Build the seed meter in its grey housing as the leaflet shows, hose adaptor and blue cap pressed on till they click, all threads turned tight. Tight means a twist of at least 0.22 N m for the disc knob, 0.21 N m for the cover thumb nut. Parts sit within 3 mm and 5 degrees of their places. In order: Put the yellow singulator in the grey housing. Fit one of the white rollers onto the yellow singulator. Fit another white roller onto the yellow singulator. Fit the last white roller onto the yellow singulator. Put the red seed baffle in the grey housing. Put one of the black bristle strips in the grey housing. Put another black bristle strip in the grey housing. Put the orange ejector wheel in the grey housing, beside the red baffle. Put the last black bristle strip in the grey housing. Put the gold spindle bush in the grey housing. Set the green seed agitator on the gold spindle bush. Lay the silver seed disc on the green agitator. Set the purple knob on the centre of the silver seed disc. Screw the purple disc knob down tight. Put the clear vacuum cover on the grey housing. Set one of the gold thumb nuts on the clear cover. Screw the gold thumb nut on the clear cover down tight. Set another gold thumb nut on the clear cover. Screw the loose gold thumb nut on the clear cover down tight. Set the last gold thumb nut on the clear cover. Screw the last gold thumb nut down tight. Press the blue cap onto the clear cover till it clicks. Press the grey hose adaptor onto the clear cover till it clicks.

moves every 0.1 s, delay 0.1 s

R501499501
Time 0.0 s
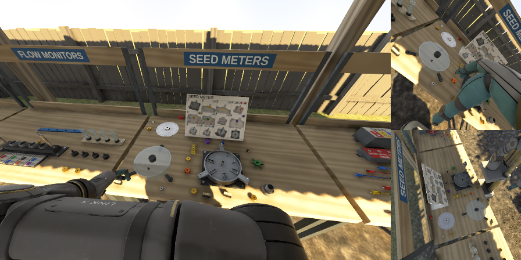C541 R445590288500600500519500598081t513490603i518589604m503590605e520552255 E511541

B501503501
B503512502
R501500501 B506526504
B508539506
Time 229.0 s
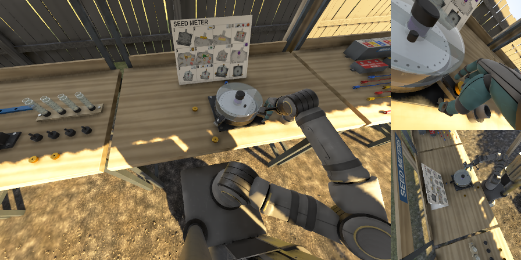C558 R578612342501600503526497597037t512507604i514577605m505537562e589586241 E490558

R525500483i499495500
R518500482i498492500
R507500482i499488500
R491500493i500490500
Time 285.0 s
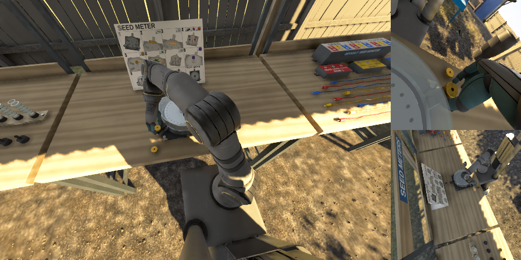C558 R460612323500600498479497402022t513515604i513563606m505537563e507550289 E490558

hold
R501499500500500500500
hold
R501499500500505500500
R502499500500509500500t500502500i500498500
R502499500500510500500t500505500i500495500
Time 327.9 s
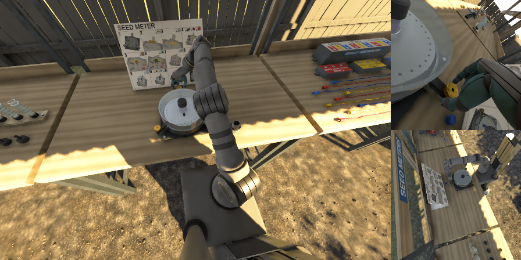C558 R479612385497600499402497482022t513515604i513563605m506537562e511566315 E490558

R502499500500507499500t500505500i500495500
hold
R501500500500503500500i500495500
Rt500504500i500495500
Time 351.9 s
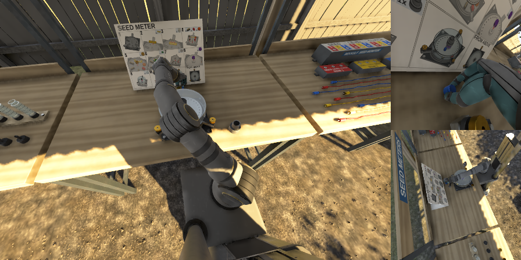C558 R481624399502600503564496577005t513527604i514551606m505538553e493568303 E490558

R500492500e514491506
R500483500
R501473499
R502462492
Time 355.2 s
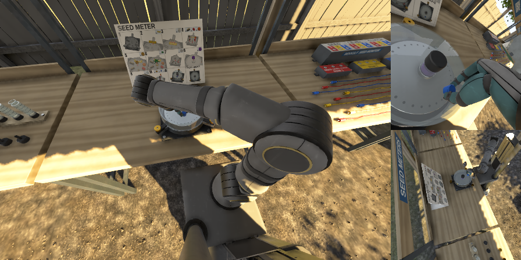C558 R489600334503600502576497565005t514527605i514551605m505538553e536541274 E490558

R501507501t507544470i510460469
R501508500i511460469
R501509500m500500499
R501511501
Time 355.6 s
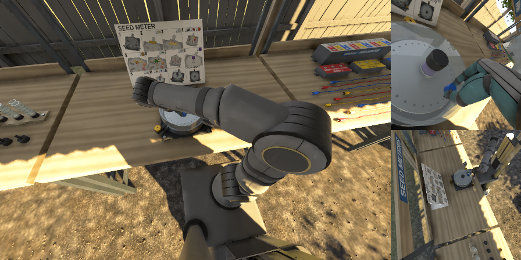C558 R489601334502600502576497565002t515529604i513551605m505538554e536541274 E490558

R502513502t505541472i511458468
R502514502
R502514502
hold
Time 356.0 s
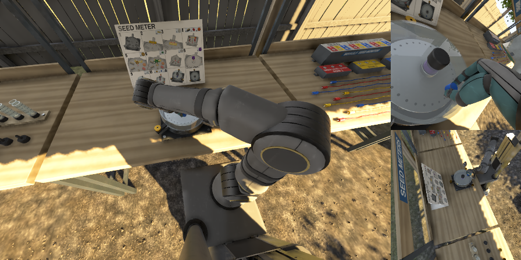C558 R489602334502600503576496565002t516530603i513552605m505537553e535541274 E490558

hold
R502509502
R503504502
R503500502
R503497502
hold
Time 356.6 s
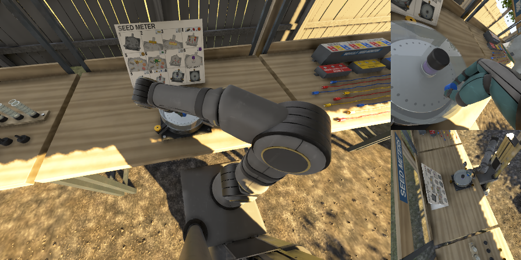C558 R489601334502600502576497565002t516530604i513552605m505537553e536541274 E490558

R502498502
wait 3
R501498501
hold
hold
Rt503533481i508465479
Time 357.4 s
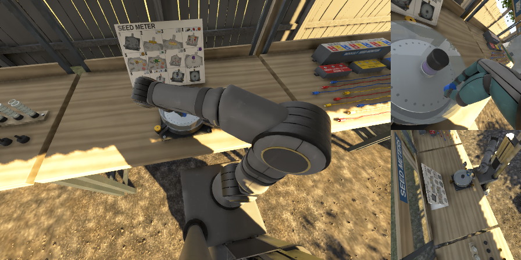C558 R489601334503600502576497565002t516530604i513552605m505537553e535541273 E490558

Rt500513496i502487496
Rt500499500i500501500
hold
Rt500499499i500502500
Rt500499499i500502500
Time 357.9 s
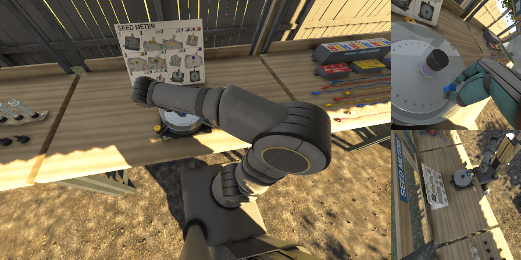C558 R489601334503600502576497565007t515526604i513554605m505537553e535541273 E490558

Rt500494500i500506500m500500501
Rt499493500m500498503
Rt498495501i500503500m500498506
Ri500499500m500500507
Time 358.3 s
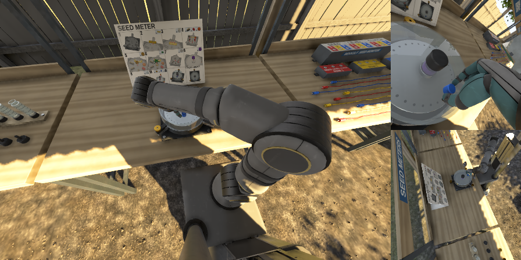C558 R489601334503600502576497565014t515521604i513559605m505536555e535541273 E490558

R501499500t498500500i500499500m500500505
R501493500m500501503
R501486500t499498500i500503500m500500502
R500482501t500492500i500508500
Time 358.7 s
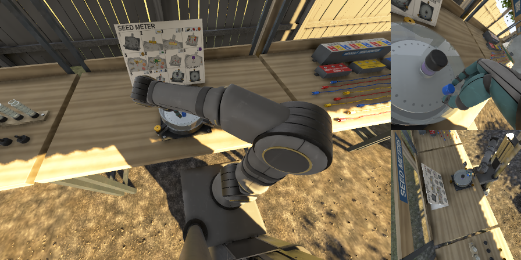C558 R489600334503600502576497565014t513520604i513558605m505536561e536541273 E490558

R501484501t500488500i500512500
R500490501
hold
hold
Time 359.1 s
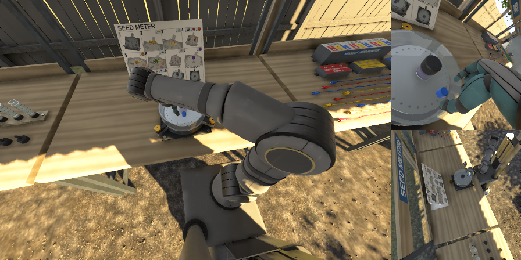C558 R489595334503600502576497565031t513509604i513570605m505536562e536541273 E490558

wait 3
Rt500498500i501503500m500500504
Rt500492501i503509501m499504519
Rt500486500i505512500m499522536
Rt500484499i505515499m500542537
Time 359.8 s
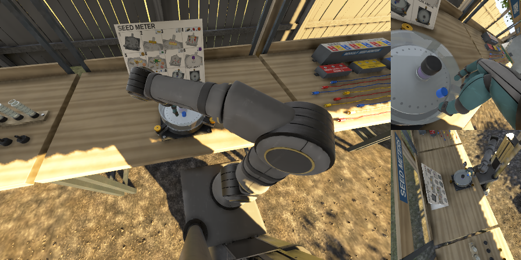C558 R489595334503600502576497565041t513503605i515577606m505537574e536541273 E490558

Ri505510498m501543524
Ri503506499m501532508
Rm501519501
hold
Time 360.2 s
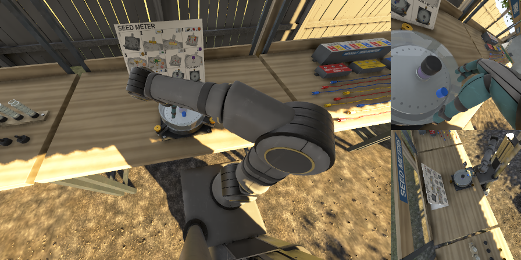C558 R489595334503600502576497565081t513490603i520589604m505583605e536541273 E490558

Rt500499500
R502499501500501500500t500506501i500497501m500497500
R509496500500504500500t500511501i500492501m500490500
R519492500500508500500t500513501i500489501m500488500
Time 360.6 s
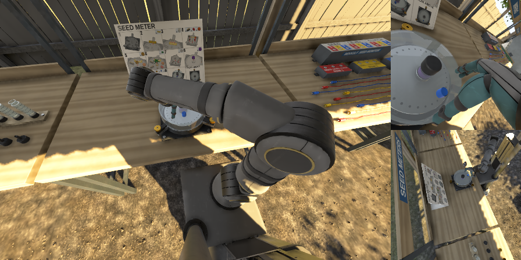C558 R489595334503600502576497565081t513492604i520588605m505587605e537541273 E490558

R537491499500516500500i500488500m500489500
R553494499500523500500t500507500i500489500m500488500e529503500
R567502498500529500500i500491500m500495500e534505498
R573511498500532500500t500502498i500496500m500495500e534507496
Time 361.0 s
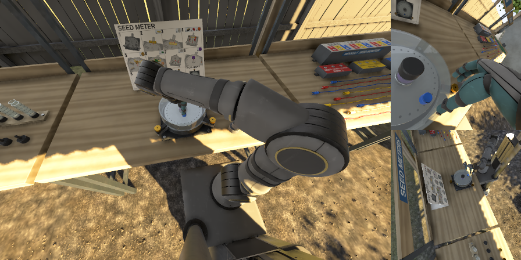C558 R502592333503600502587497548055t513505606i520573606m505572605e545542273 E490558

R576523498500533499500t500497500i500500499m500499500e530507491
R575533498500533499500t500511500i499493500m500491499e524507490
R574537498499532499500t500502500i500499500m500498500e518505489
R568536498499530500500t500502499e512504490
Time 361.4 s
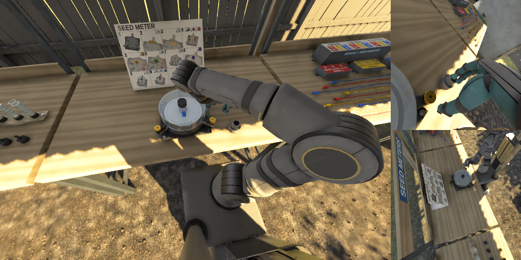C558 R527600332503600501599497512046t513509605i520567605m505567605e555545270 E490558

R554528498500524500500t500500499
R538519498500517500500t500501500i500501500
R520510499500509499500
hold
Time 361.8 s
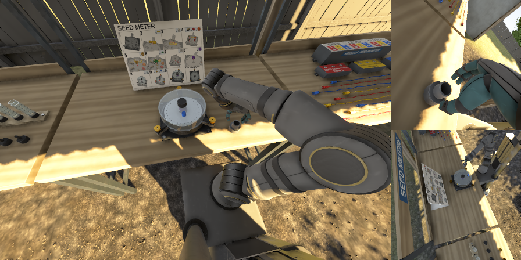C558 R545609331503600499599497484046t513510604i520569605m505568605e556545267 E490558

R502501501
hold
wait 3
R499500501
hold
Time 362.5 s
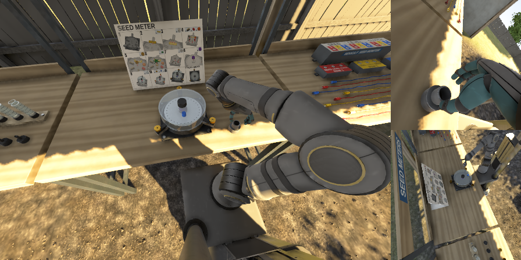C558 R546610331504600499598496483046t513510605i520569605m505568605e556545267 E490558

hold
hold
R499502501
R497505502
R497510502
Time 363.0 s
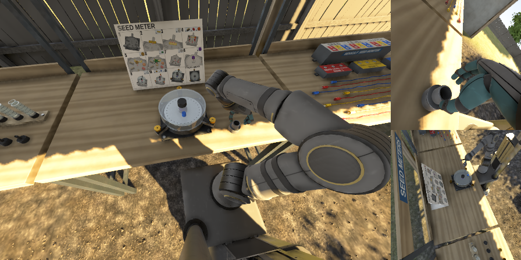C558 R546610331503600499598496483046t513510605i520569605m505568605e555545268 E490558

R499513501
R500516500
R501516500t500503500i500497500m500497500
R500513501t500504500i500498500m500498500
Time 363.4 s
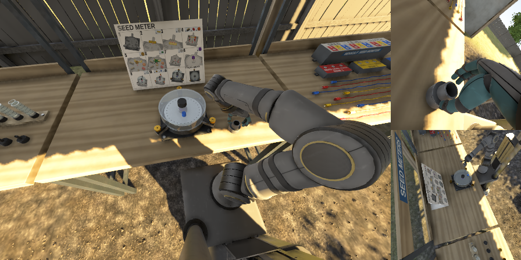C558 R545615331504600499598496483046t513510605i520569605m505568605e553544269 E490558

R500509501t500510499i500495500m500495499
Rt500502500i500499500m500499500
Rt500499500
hold
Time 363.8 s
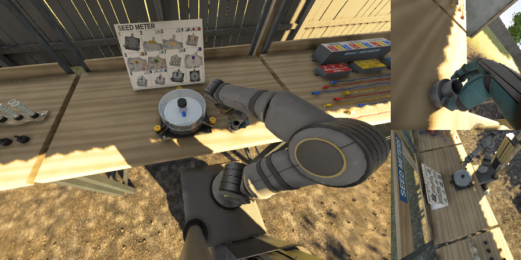C558 R545618331504600499598496483039t513514605i520566605m505565605e551543269 E490558

Rt500502500i500497500m500497500
Rt500505500i500495500m500495500
Ri500495500m500495500
Rt500504500i500495500m500495500
Rt500504500i500495500m500495500
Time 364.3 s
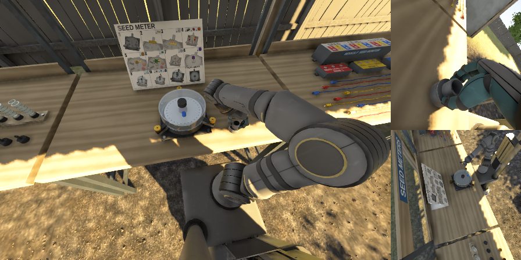C558 R545618331504600499598496483030t513518605i520561605m505560606e551543269 E490558

Rt500499500i500495500m500499500
Rt500505499i500498499m500498499
Rt501514497i499496499m500495498
Rt502520495i499494498m500492497
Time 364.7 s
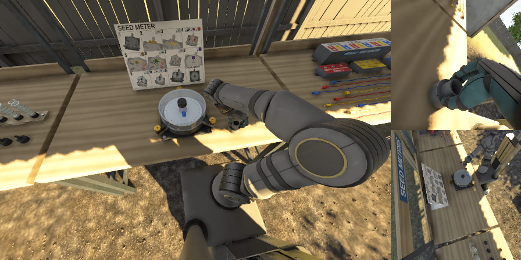C558 R545618331503600499598496483028t513518605i520559605m505559605e551544269 E490558

Rt501516496i499494499m500494498
Rt501517496i499493499m500492498
hold
Ri499492498
Rt500518495
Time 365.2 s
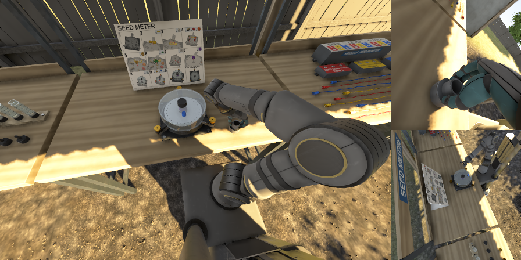C558 R545618331504600499598496483027t513519605i520559606m506559605e551544269 E490558

hold
Rt501519495
Ri499492498m499492497
R500495501t501520494m499491497
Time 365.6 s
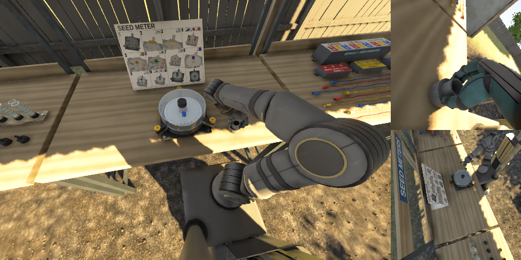C558 R545618331503600499598496483027t513519605i520558605m506559605e551544269 E490558

R499488501e509503499
R494476503500497500500t501521494e511503498
R485465505500493500500
R466455511500485500500i499491498
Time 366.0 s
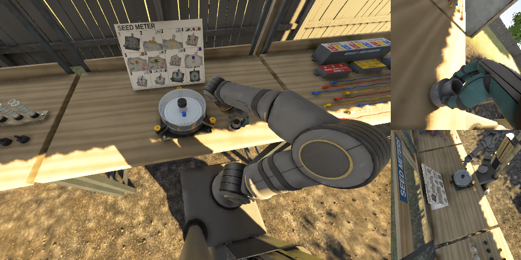C558 R544614332503600499599497483027t513519605i520558605m505558605e554544269 E490558

R448451516500478500500t501522494
R432449521500472500500t501522493i499490498m501491497
R424450523500469500500
R421455524500467500500
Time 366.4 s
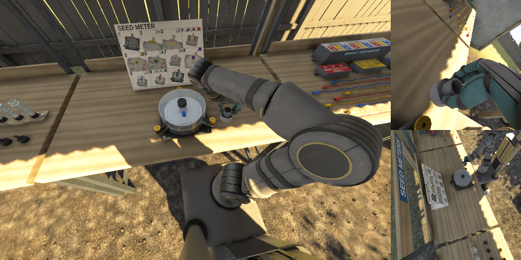C558 R529598336503600500600497506027t513519605i520558605m505558605e550543271 E490558

R420464524500466500500
R423478523500467500500
R429491521500469500500
R444503517500476501500
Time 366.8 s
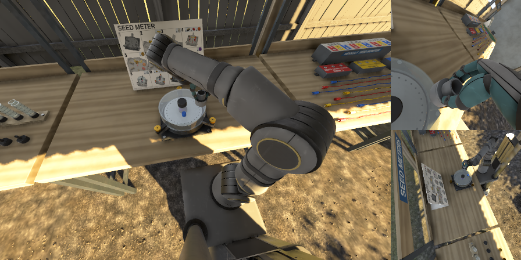C558 R499584345504600501588496548027t513519605i520558606m506558605e529541275 E490558

R461509513500483501500
R480508508501491501500
hold
hold
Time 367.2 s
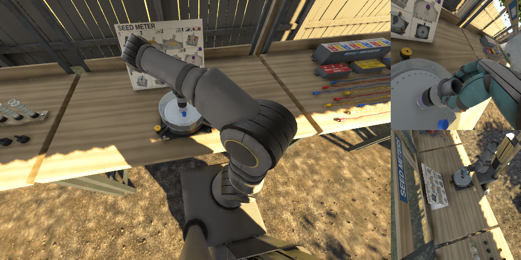C558 R486587349503600502577496564027t513519605i520558606m506558605e523542275 E490558

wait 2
R501500501
R502500501
hold
R502500501
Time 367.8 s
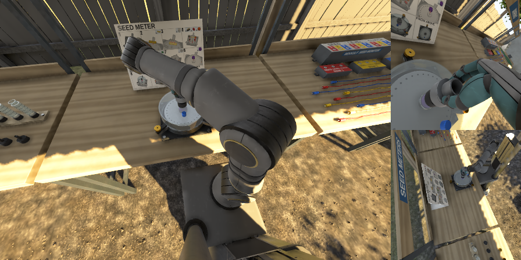C558 R486587349503600503577496564027t513519605i520558606m506558605e524542275 E490558

hold
hold
R500504500
R500508499
R499509499
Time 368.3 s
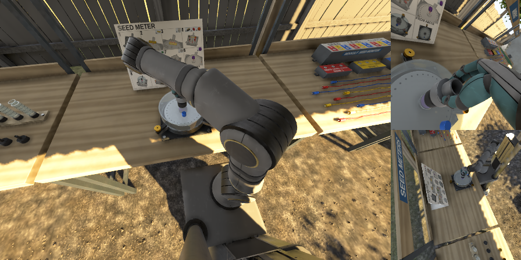C558 R486588349503600503577496564027t513519605i520558606m506558605e523542275 E490558

R500507500
R500506501
R501506501
hold
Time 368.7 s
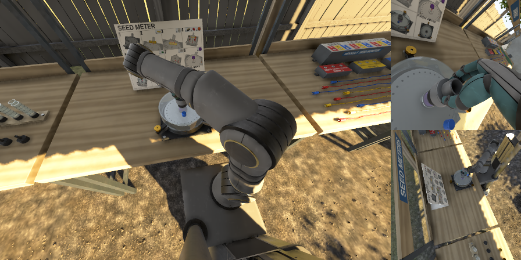C558 R485590349503600503577496564027t513519605i520558606m506558605e523542275 E490558

hold
hold
R501502500t501526491i498488496m499489496
R501505500t502533487i498484495m499486495
R500508500t503534486m499485495
